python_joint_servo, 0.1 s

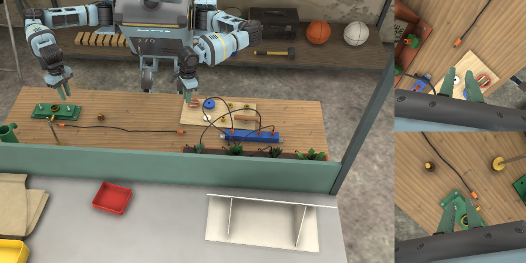R joints 144 60 -106 100 -79 83 -25, 538 -339 162, 16 9 -98, 89 -44 11, 21. L joints 143 42 -103 102 -77 84 -4, 528 198 174, 13 -4 -99, -89 -45 -10, 21. Torso joints 376. Base. Camera 1728 343 1398, -64 -5 -77, -8 100 -1
right.servo_j([2.519, 1.050, -1.852, 1.745, -1.372, 1.447, -0.444])
right.gripper.move(0.021)
left.servo_j([2.502, 0.732, -1.790, 1.788, -1.348, 1.470, -0.076])
left.gripper.move(0.021)
torso.move(0.376)
base.move(0.000, 0.000, 0.000)

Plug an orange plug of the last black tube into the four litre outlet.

right.servo_j([2.515, 0.970, -1.919, 1.671, -1.415, 1.490, -0.542])
left.servo_j([2.483, 0.610, -1.841, 1.687, -1.364, 1.516, -0.163])
